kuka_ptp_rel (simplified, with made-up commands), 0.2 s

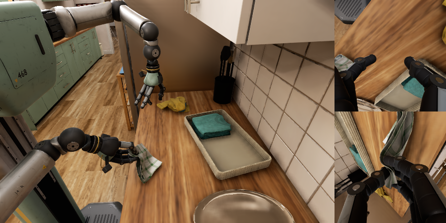R joints 5 34 -79 129 56 -53 -166, 381 -23 999, 69 31 -65, -67 -5 -74, 1, tips 0 -9 146, 23 -2 145, 0 10 149, -23 2 146. L joints 100 52 -111 114 -73 2 15, 468 254 1084, -1 -5 -100, 72 69 -5, 48, tips 0 34 145, 23 -101 130, 0 -32 147, -23 -101 131. Torso joints 922. Base. Camera 524 -529 1524, 0 84 -55, 100 -3 -4

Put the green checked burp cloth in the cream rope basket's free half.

R: PTP_REL {A1 0.18, A2 -0.70, A3 0.35, A4 0.14, A5 1.02, A6 -0.81, A7 -1.10}
R: GRIP(0.1)
L: PTP_REL {A1 0.06, A2 0.34, A3 -0.08, A4 0.02, A5 -0.04, A6 0.10, A7 -0.83}
L: GRIP(48.0)
